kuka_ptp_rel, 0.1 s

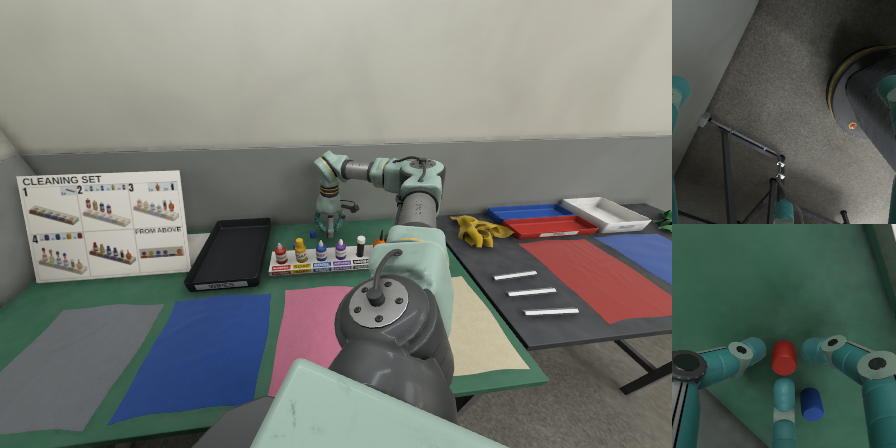R joints 65 95 -73 82 -117 99 80, 306 -675 29, 0 0 -100, 55 83 0, 31, tips 0 -24 147, 20 12 146, -20 12 146. L joints 124 46 -112 82 -107 118 -97, 524 330 238, 0 0 -100, 0 -100 0, 142, tips 0 82 147, 71 -41 147, -71 -41 147. Torso joints 266. Base. Head -69 35. Camera 56 -84 518, 29 -76 -58, -93 -36 0

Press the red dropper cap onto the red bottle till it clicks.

R: PTP_REL {A1 -0.13, A2 -0.11, A3 -0.13, A4 -0.08, A5 0.17, A6 -0.36, A7 0.17}
R: GRIP(33.5)
